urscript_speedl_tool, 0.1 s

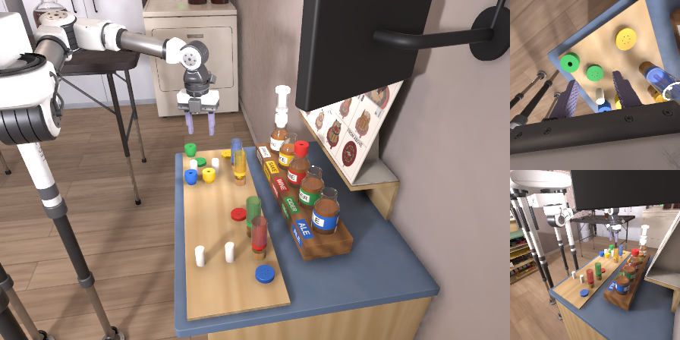R -158 492 950, 1 100 1, 99 -1 -14, 54. Base. Camera 606, 0 56 83, 100 -1 0

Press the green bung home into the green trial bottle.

speedl(in_tool([0.056, -0.123, 0.110, 0.00, 0.00, 0.00]), a=5)
rq_move(131)
set_base([0.000, 0.000, 0.00])
